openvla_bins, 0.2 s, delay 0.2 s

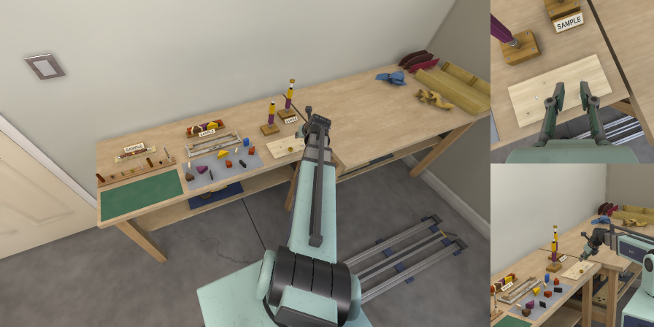R 266 -134 1063, -3 4 100, 100 -5 4, 28. Camera 838, 0 -61 -80

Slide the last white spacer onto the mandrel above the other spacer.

129 128 129 128 128 128 74
